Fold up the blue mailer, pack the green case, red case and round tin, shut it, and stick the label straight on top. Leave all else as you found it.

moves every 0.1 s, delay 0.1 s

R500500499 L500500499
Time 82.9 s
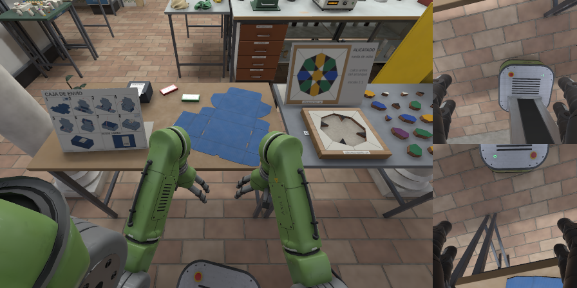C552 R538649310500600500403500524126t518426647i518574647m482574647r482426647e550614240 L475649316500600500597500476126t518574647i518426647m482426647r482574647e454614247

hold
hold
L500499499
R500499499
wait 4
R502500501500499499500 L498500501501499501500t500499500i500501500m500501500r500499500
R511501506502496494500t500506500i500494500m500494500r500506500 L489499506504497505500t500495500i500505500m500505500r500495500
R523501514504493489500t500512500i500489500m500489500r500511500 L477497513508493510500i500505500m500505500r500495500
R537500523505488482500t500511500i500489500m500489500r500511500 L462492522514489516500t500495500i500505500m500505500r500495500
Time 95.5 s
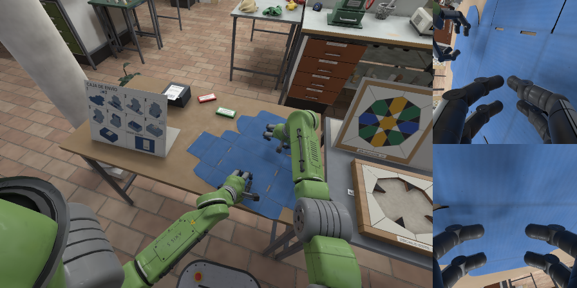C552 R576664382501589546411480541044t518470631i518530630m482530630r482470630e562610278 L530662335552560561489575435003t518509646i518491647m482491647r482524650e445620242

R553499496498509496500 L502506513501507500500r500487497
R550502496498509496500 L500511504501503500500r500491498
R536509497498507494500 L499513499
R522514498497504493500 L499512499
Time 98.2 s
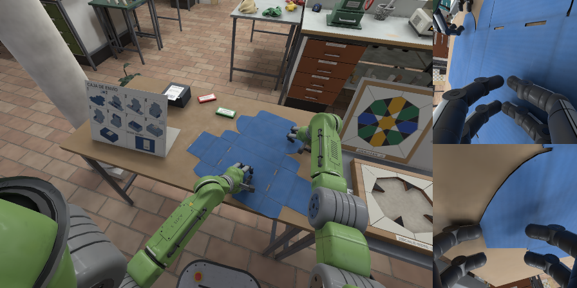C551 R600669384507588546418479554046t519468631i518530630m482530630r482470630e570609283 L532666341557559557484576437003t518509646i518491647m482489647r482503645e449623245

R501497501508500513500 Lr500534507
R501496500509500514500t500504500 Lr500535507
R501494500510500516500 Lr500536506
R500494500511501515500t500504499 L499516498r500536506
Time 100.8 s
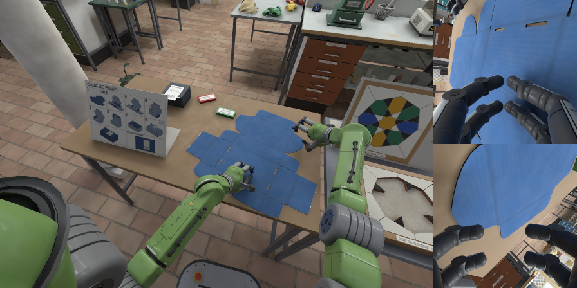C552 R598656386480572566432441544044t519470631i518530630m482530630r482470630e575611276 L532665342557558557484577438003t518509646i518491647m482490647r482508646e449623245

R513506506486496487500
R511508506486497487500
R508511504486498486500
R504516502488499484500
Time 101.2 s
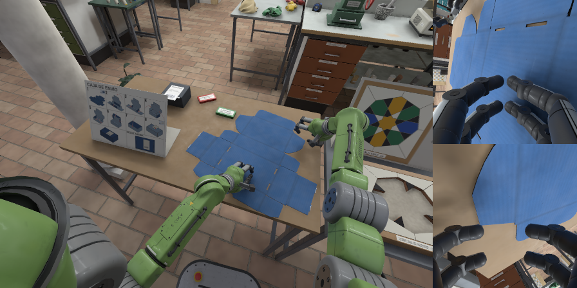C552 R603660387492586550421464550044t519470631i518530630m482530630r482470630e577603286 L532665341557558557484577438003t518509646i518491647m482490647r482508646e449623245

R501519501490500484500
R499519501492500487500 Lr500542504
R499518501494500490500
R498516501496500494500
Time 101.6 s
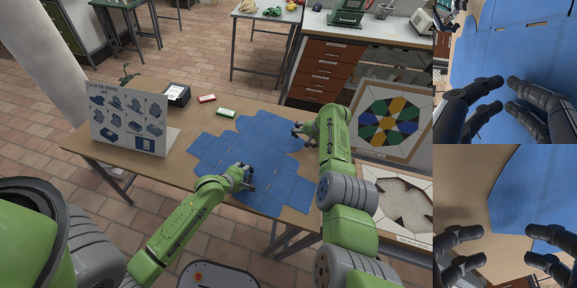C552 R604668387509592538416486553044t519470631i518530630m482530630r482470630e573602291 L532665341557558557484577438003t518509646i518491647m482490647r482508647e449623245

R498512501498500496500 Lr500543504
R499507501 Lr500543505
hold
hold
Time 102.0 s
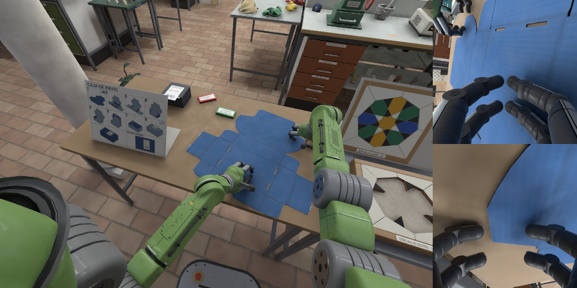C552 R604670388512592537416490553044t519470630i518530630m482530630r482470630e572603293 L532665342558558557484577438003t518509646i518491647m482490647r482509648e450623246

hold
R496504502 Lr500541503
R493504504
R493504504501501502500 Lr500540503
R494504503502500503500t499500502
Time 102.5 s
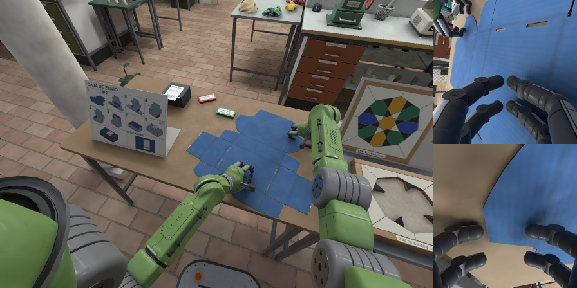C552 R602670389512592537416490553044t519470630i518530630m482530630r482470630e572602293 L532665342558558557484577438003t518509646i518491647m482490647r482509648e449623245

R496503502503500505500
R497503502504500508500
R499502502506500510500t500503501 Lr500540503
R500501501507500511500t500504501
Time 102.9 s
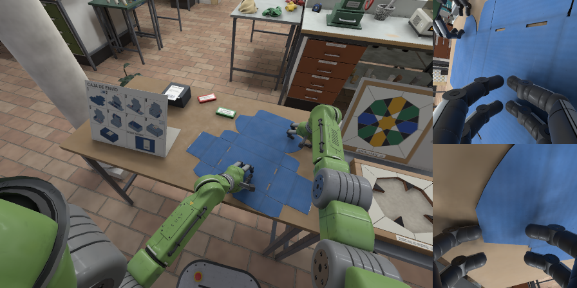C551 R601669389506591540417482552047t518467631i518530630m482530630r482470630e573603292 L532665342558558557484577438003t518509646i518491647m482490647r482509647e450623246

R500500501508500512500
R499499501508500514500t500505500
R499498501509500515500
R499496501509500515500t501505499 Lr500541504
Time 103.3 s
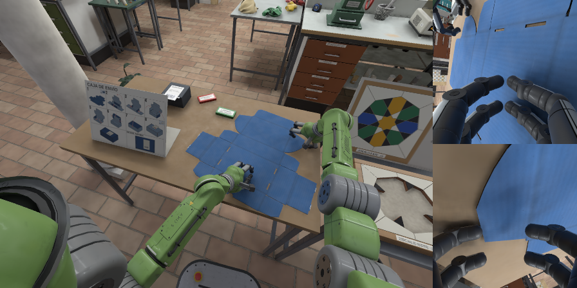C552 R601667389491587549421464550046t518468632i518530630m482530630r482470630e577605288 L532665342557558557484577438003t518509646i518491647m482490647r482508647e449623246

R499495501509500515500t501506499
R499494501509500514500t501506498
R499492500509500513500t500506498
R498490501507501512500t500505498
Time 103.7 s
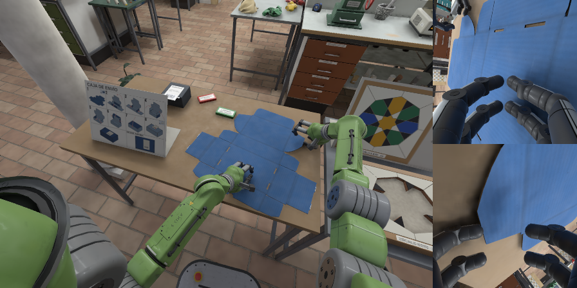C552 R601664389476577559430444544045t519470632i518530630m482530630r482470630e581607284 L532665342557559557484577438003t518509646i518491647m482491647r482508647e449623245

R498493501504501508500
hold
R497500501501500501500
Lr500542504
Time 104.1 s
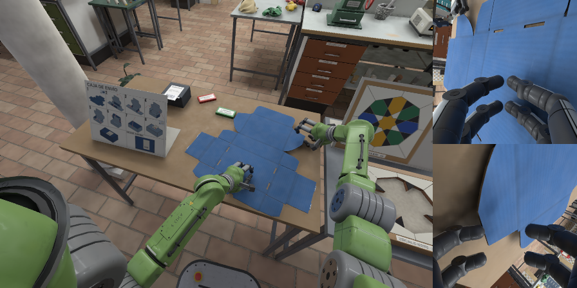C552 R601662389470572563435437541043t519471631i518530630m482530630r482470630e582607284 L532665342557559557484577438003t518509646i518491647m482490647r482508647e449623245

R497499502501500501500
R495496502501499502500
R493492503501498502500t500503499
R491490504501498503500
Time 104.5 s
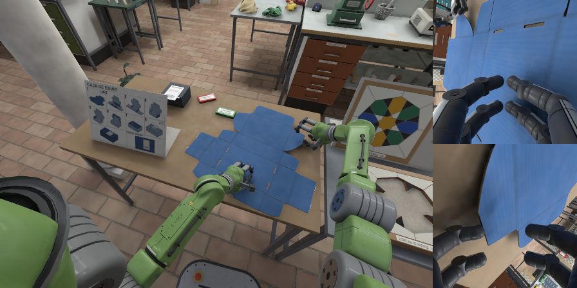C552 R600660389468571563435435539043t519471631i518530630m482530630r482470630e582606284 L532665342557559557484577438003t518509646i518491647m482491647r482508647e449623245

R489489505501499503500
R489489506502500503500t500503499
R489489506502500503500
R488491505502501503500
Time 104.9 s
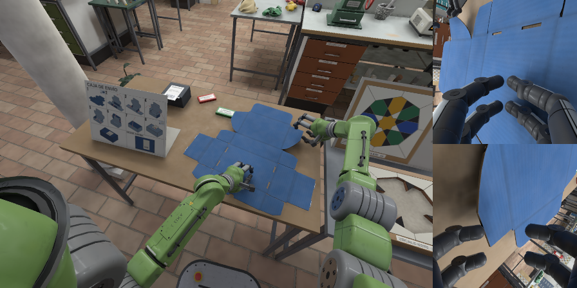C552 R597655391465568564436433537043t518471630i518530630m482530630r482470630e582605284 L532665341557559557484577438003t518509646i518491647m482491647r482508647e449623245

R488492505502502502500
R489495505503502502500t500502500
R491497504503502502500 Lr500542504
R494504500503502501500t500500501
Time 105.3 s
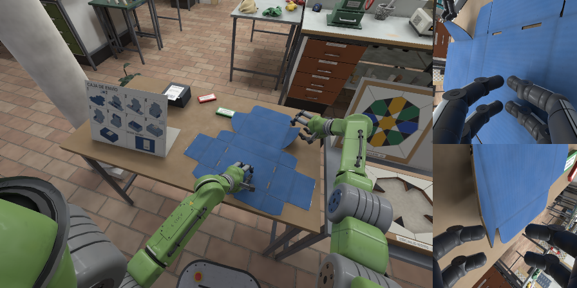C552 R593653393465565567438430536042t518472630i518530630m482530630r482470630e579607283 L532665342557559557484577438003t518509646i518491647m482491647r482508647e449623245

R496509495502502500500
R497513492502502500500t500500501
R497513491
R495513492501501500500t500499500 Lr500543504
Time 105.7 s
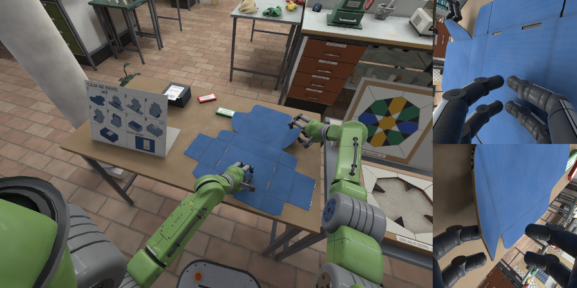C552 R592657390467564570439429536043t518471631i518530630m482530630r482470630e577612278 L532665342557559557484577438003t518509646i518491647m482491647r482508647e449623245

R494512493
R496507496
R499503499
Lr500543504
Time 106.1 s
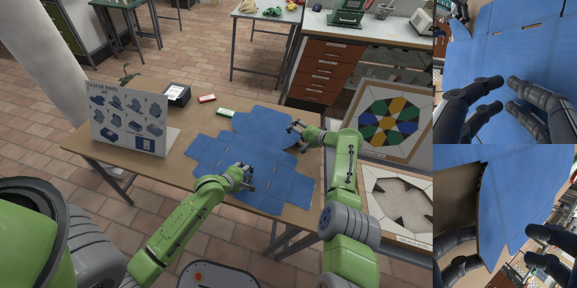C552 R590660388468563570439429536044t518470631i518530630m482530630r482470631e575614276 L532665342557559557484577438003t518509646i518491647m482491647r482508647e449623245

hold
hold
R499502500t500504500i500497500m500497500r500503500
R499502500501499499500t500506500i500495500m500495500r500505500
R499503500t500501500 Lr500542504
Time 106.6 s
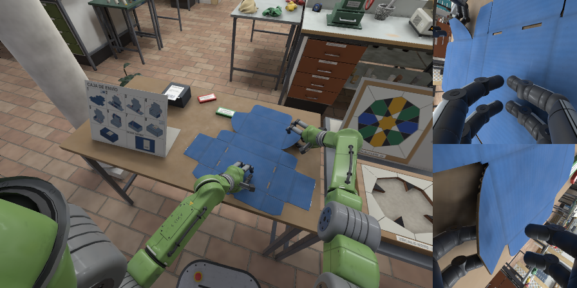C552 R590661388468563570439429535039t518473631i518528630m482528630r482472631e575614276 L532665342557559557484577438003t518509646i518491647m482490647r482509647e449623245

R500503501502499500500t500498500i500495500m500495500r500505500
R499503501502499500500i500495500m500495500r500505500
R499502500502499499500i500495500m500495500r500499500
R499502500502498499500i500495500m500495500
